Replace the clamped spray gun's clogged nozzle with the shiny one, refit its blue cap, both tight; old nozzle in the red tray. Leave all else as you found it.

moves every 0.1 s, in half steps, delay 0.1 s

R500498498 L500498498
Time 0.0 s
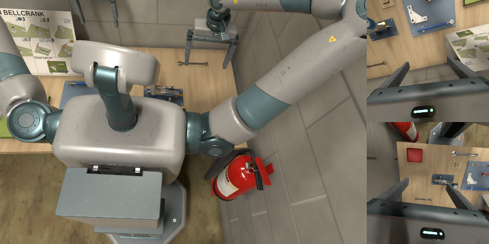C563 R536662393500600500400500503128e592560339 L429682457500600500400500503128e360618406

B498503497
B493509490
R497498495 B486518481
B479528473
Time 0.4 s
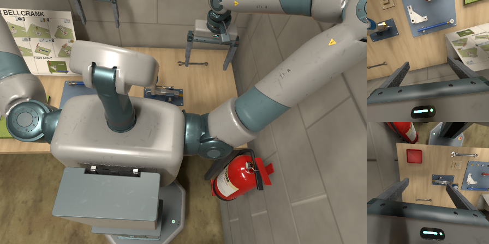C563 R536663389499600499400499506128e590560332 L430683457500600499400500506128e360618407

B474536465
B469542458
B466547452
L500500500 B464551448
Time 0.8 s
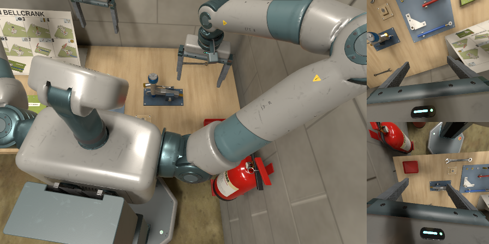C563 R527662368500600500402500519128e574560306 L430682448500600500402500519128e355618408

B463553447
B463552447
B464550449
B467547453
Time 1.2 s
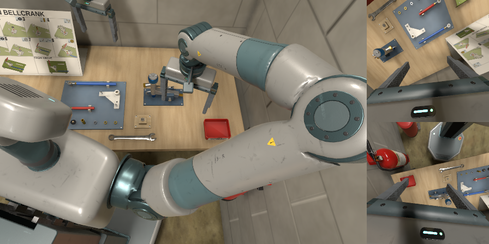C563 R513662344500600500406500534128e549560275 L431682439500600500406500534128e350618412

B470542458
B475535464
B480527472
B486518481
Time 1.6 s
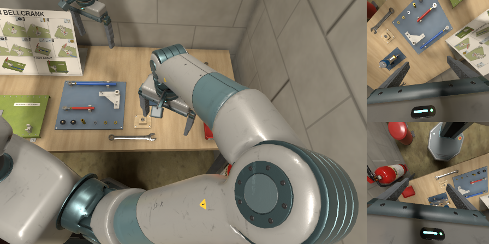C563 R500662329500600500410500545128e529560257 L429682433500600500410500545128e347618415

B493509490
hold
hold
hold
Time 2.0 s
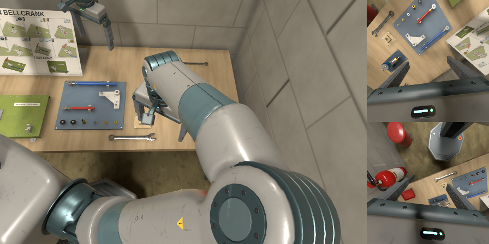C563 R500663327500600500411500546128e526560254 L430682432500600500411500546128e347618415

hold
hold
hold
hold
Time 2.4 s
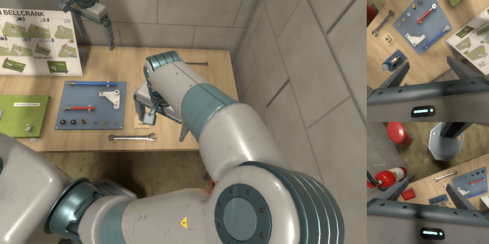C563 R499662327500600500411500546128e526560254 L430682431500600500411500546128e347618415

hold
hold
hold
hold
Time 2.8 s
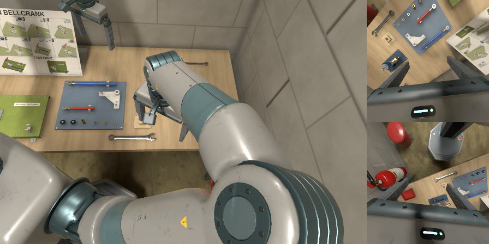C563 R499662327500600500411500546128e526560254 L430682432500600500411500546128e347618415

hold
hold
R500498498500502500500
R504496499502504500500
R508492500504508501500
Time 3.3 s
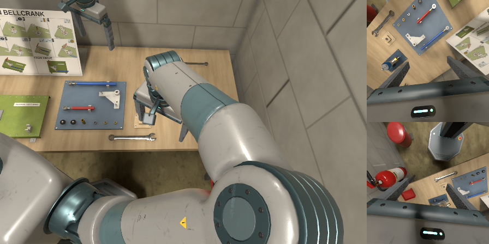C563 R499662327500600500412500547128e526560254 L430682432500600500411500546128e347618415

R513488499506512501500
R516484500508516502500e514512477
R521482499510520502500e518516469
R525480500511524505500e519518464
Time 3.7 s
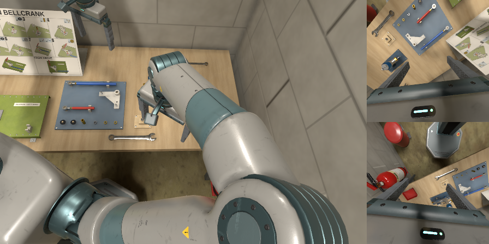C563 R502660327499600504416497554128e528562249 L430682431500600500411500546128e347618415

R529478499511528505500e520520460
R533474500513532505500e522524454
R535472499515536508500e523528448
R540470498516540508500e525534442
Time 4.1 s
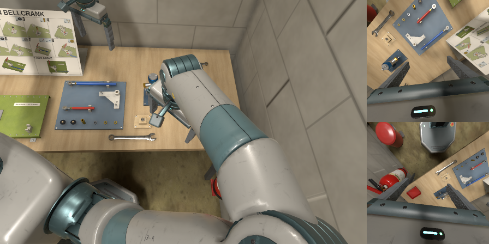C563 R507656328497599512427490567128e531566241 L430682431500600500411500546128e347618415

R543470494516542510500e528538439
R545470493517544513500e530544437
R547470493519546515500e531550435
R549470494518548519500e533558434
